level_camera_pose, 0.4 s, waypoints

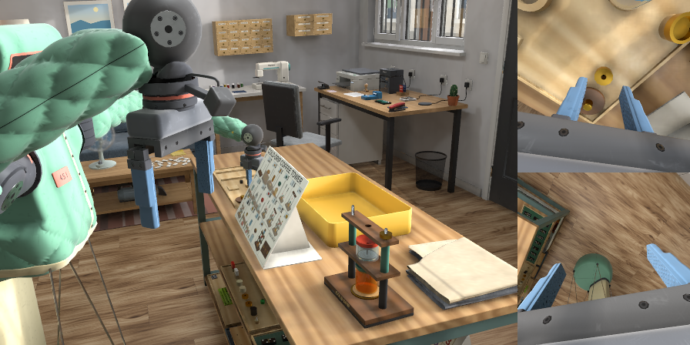R -110 222 566, 0 100 0, -45 0 -89, 110. L -49 673 1847, -1 100 0, 70 0 -71, 45. Base. Camera 742, -1 32 95, 100 5 0
R472555391500600500455500411110 L488668712499600500570500429045 B500500500

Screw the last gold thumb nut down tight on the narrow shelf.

R472556391 L488680712499600500571500430045
